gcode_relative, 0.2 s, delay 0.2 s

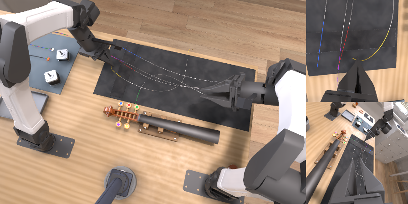R 290 -181 205, 5 90 -42, 72 26 65, 16. L 395 157 34, -9 -31 -95, -97 26 1, 0. Camera 45 -99 758, 32 9 -94, 25 -97 0

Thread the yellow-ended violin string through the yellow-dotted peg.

T2 G91 G1 X1.3 Y15.8 Z-5.3 A0.8 B-0.3 C1.2 S0.0
